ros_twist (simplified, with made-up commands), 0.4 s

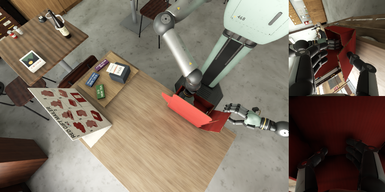R 541 -30 24, 26 9 -96, -3 100 9, 50, tips 0 -35 145, 23 33 147, 0 33 147, -23 33 146. L 453 191 126, 15 -89 -43, 28 46 -85, 51, tips 0 36 146, 23 -33 147, 0 -33 147, -23 -33 146. Base. Camera 865 -19 894, -24 -28 -93, -64 77 -6

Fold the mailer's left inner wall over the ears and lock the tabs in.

right_twist: {linear: {x: 0.000, y: 0.000, z: 0.000}, angular: {x: 0.00, y: 0.00, z: 0.00}}
right_gripper: {position: 0.052}
right_thumb: {thumb_x: 0.000, thumb_y: 0.000, thumb_z: 0.000}
right_index: {index_x: 0.000, index_y: 0.000, index_z: 0.000}
right_middle: {middle_x: 0.000, middle_y: 0.000, middle_z: 0.000}
right_ring: {ring_x: 0.000, ring_y: 0.000, ring_z: 0.000}
left_twist: {linear: {x: 0.056, y: -0.138, z: 0.041}, angular: {x: -0.11, y: 0.16, z: -0.04}}
left_gripper: {position: 0.049}
left_thumb: {thumb_x: 0.000, thumb_y: -0.003, thumb_z: -0.001}
left_index: {index_x: 0.000, index_y: 0.000, index_z: 0.000}
left_middle: {middle_x: 0.000, middle_y: 0.000, middle_z: 0.000}
left_ring: {ring_x: 0.000, ring_y: 0.000, ring_z: 0.000}
cmd_vel: {linear: {x: 0.000, y: 0.000}, angular: {z: 0.000}}
